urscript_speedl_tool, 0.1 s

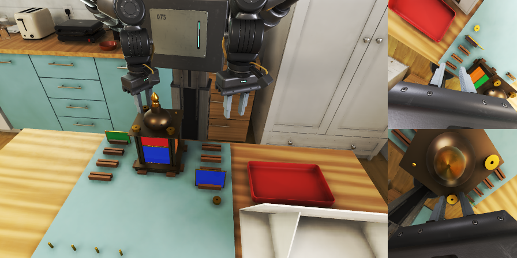R -159 417 634, 0 100 -1, -63 0 -78, 32. L 117 366 534, 0 100 0, -94 0 -33, 34. Base. Camera 610, 0 63 78, 100 -1 0

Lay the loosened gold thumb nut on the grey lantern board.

speedl(in_tool([0.000, 0.000, 0.000, -0.01, 0.00, 1.08]), a=5) # right
rq_move(180) # right
speedl(in_tool([0.000, 0.000, 0.000, 0.00, 0.00, 0.00]), a=5) # left
rq_move(177) # left
set_base([0.000, 0.000, 0.00])
